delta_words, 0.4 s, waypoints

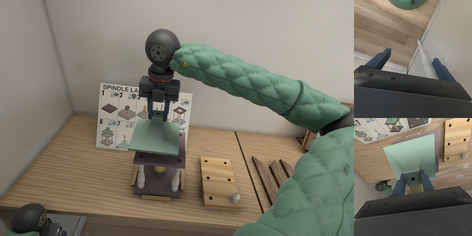R -20 344 470, 0 100 0, 100 0 -4, 36. L -388 850 272, 0 100 0, -99 0 -13, 110. Camera 1528, 7 59 80, 99 -12 0

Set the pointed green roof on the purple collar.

R right 21 down 23 away 4 tipright 1 close 36 L right 0 tipaway 0
